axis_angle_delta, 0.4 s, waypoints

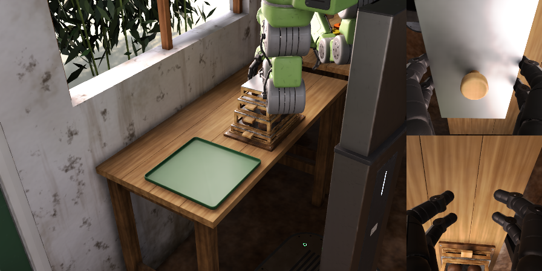R 431 -512 131, 0 0 -100, -96 -27 0, 54, tips 18 -35 147, 18 35 146, -18 35 147, -18 -35 146. L 377 -127 211, 0 2 -100, 99 13 1, 114, tips 18 65 148, 18 -65 148, -18 -64 148, -18 65 148. Base. Camera -547 1139 960, 60 -59 -54, -72 -69 -5

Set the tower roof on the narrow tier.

right position: 0.0 0.0 0.1; rotation: -0.77 0.35 0.53 0.1; gripper: 5.4; thumb: 0.0 0.0 0.0; index: 0.0 0.0 -0.1; middle: 0.0 0.0 0.0; ring: 0.0 0.0 0.0
left position: -0.1 0.0 -0.6; rotation: 0.77 -0.64 0.00 1.2; gripper: 10.0; thumb: 0.0 -2.4 0.3; index: 0.0 3.6 0.3; middle: 0.0 3.6 0.3; ring: 0.0 -3.7 0.3
base: 0.0 0.0 0.0
